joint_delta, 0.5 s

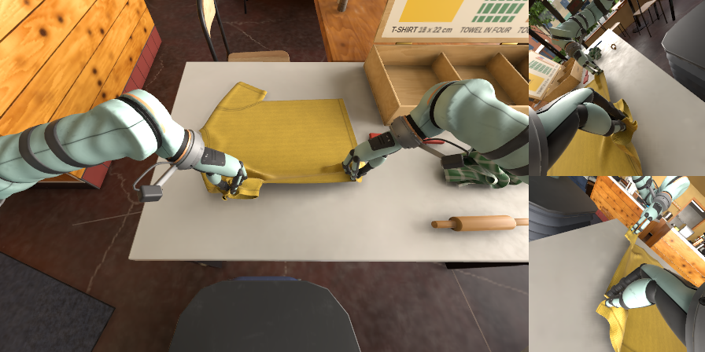R joints 48 72 -30 114 133 -87 -17, 434 -213 803, -14 0 -99, 2 100 0, 0, tips 13 33 106, 19 45 106, 4 46 106. L joints 66 60 -46 133 106 -79 26, 385 70 833, -11 0 -99, -19 98 2, 0, tips 10 -35 104, 18 -43 106, 3 -47 105. Torso joints 129. Base. Head 0 46. Camera 217 -1 1212, 46 0 -89, 0 -100 0

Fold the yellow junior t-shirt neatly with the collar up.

R545488476456545461517500t504535482i497477488m500487493 L544497504429588479464500t507470484i498521489m502510495 B500500500
